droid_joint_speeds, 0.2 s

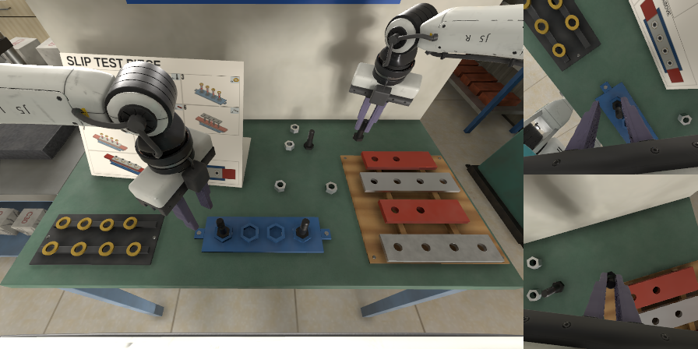R joints 104 31 -121 68 -80 67 -121, 627 -278 894, 19 -9 -98, -42 -91 0, 15. L joints 98 39 -100 123 -88 82 -32, 357 125 901, 0 -1 -100, 91 -42 0, 40. Torso joints 345. Base. Head 0 53. Camera 145 0 1306, 61 0 -80, 0 -100 0

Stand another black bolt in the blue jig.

[0.15, 0.06, -0.03, 0.62, -0.14, -0.02, 0.38, 1.00, -0.02, 0.80, -0.17, 0.18, -0.18, -0.03, -0.15, 0.69, -0.002, 0.000, 0.000, 0.00, 0.00, 0.00]
